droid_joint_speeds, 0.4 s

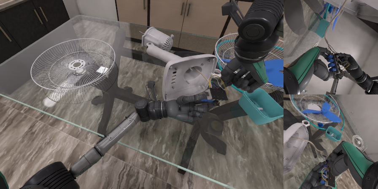R joints 92 47 -83 113 70 -107 133, 469 -163 215, -3 28 -96, 36 -89 -27, 0, tips 21 44 80, 17 48 124, 6 44 74, -10 40 66, -22 39 60. L joints 18 8 -33 83 124 -55 57, 430 -120 195, -14 -62 77, -34 76 55, 48, tips 11 -17 124, 25 -88 125, 5 -71 124, -10 -43 56, -22 -41 51. Torso joints 256. Camera 127 16 544, 62 14 -77, 20 -98 -2

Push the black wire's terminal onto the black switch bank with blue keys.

[0.02, 0.01, -0.04, 0.02, 0.01, 0.03, 0.03, 1.00, 0.000, 0.000, 0.000, 0.000, 0.000, 0.000, 0.000, 0.000, 0.000, 0.000, 0.000, 0.000, 0.000, 0.000, 0.000, 0.00, 0.00, 0.00, 0.00, 0.00, 0.00, 0.00, 0.66, 0.000, 0.000, 0.000, 0.000, 0.000, 0.000, 0.000, 0.000, 0.000, 0.000, 0.000, 0.000, 0.000, 0.000, 0.000, 0.001]
